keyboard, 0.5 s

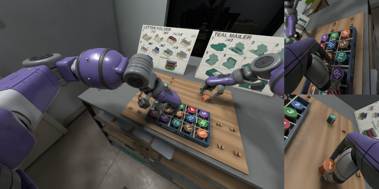R 340 354 352, 1 100 -1, -74 1 67, 17, tips 15 24 124, 15 67 125, 7 44 65, -10 41 57. L 98 327 219, 0 100 0, -99 0 -13, 27, tips 15 -17 124, 15 -75 126, 6 -44 65, -10 -42 58. Base. Camera 399, 0 70 71, 100 0 0

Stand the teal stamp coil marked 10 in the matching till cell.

R> a1 r18 w1 x15 middle 0 1 -1 ring 0 1 -1 L> d16 r6 w79 e3 z2 thumb 0 -2 0 middle 0 0 6 ring 0 1 4
